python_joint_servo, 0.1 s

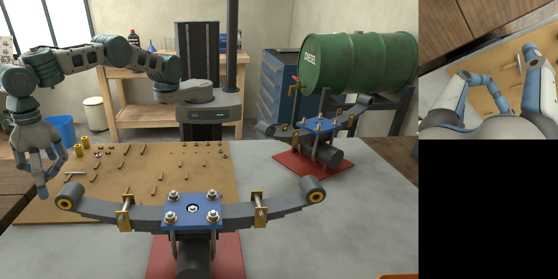R joints 51 -20 60 42 1 78 -144, 616 -410 78, 0 0 -100, -37 93 0, 0, tips 0 -9 153, 98 0 155, 0 9 154, -98 0 155. Torso joints 591. Base. Camera 1216 36 487, -89 1 -46, 2 100 -2
arm.servo_j([0.895, -0.346, 1.045, 0.733, 0.020, 1.367, -2.514])
arm.gripper.move(0.000)
arm.move_thumb(0.000, -0.009, 0.153)
arm.move_index(0.098, 0.000, 0.155)
arm.move_middle(0.000, 0.009, 0.154)
arm.move_ring(-0.098, 0.000, 0.155)
torso.move(0.591)
base.move(0.000, 0.000, 0.000)

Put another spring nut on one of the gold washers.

arm.servo_j([0.987, -0.519, 0.851, 1.009, -0.017, 1.284, -2.451])
arm.move_thumb(0.000, 0.013, 0.137)
arm.move_middle(0.000, -0.027, 0.121)
